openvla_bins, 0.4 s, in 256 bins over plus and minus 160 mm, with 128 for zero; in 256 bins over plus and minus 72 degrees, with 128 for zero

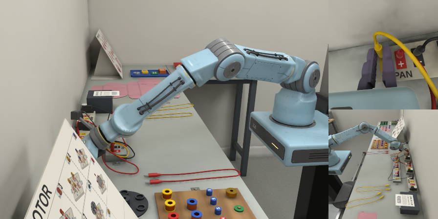R -270 136 963, -84 54 7, -13 -33 93, 11. Base. Camera 511, 2 -94 -33

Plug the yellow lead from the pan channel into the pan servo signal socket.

131 130 130 128 128 128 0 128 128 128
